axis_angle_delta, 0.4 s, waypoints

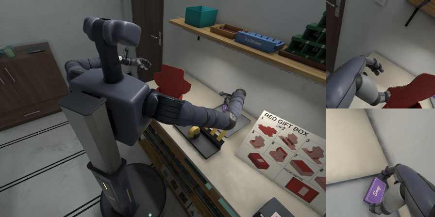R 664 -466 34, 0 0 -100, 97 23 0, 70, tips 15 6 125, 23 90 125, 6 91 125, -10 40 65, -21 39 59. L 629 184 222, 8 -89 -44, -100 -8 0, 49, tips 15 -14 124, 24 -79 125, 6 -79 125, -10 -40 66, -22 -39 59. Base. Camera -355 -392 807, 68 30 -67, 42 -91 2

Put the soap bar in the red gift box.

right position: 0.0 -0.1 -1.4; rotation: -0.45 -0.59 -0.67 0.6; gripper: 7.5; thumb: 0.0 -0.4 -0.1; index: 0.0 0.2 0.0; middle: 0.0 0.2 0.0; ring: 0.0 0.0 0.0; little: 0.0 0.0 0.0
left position: 0.0 0.0 -0.1; rotation: 0.49 -0.79 0.38 0.2; gripper: 4.9; thumb: 0.0 0.0 0.0; index: 0.0 0.0 0.0; ring: 0.0 0.0 -0.1; little: 0.0 0.0 0.0
base: 0.0 0.0 0.0
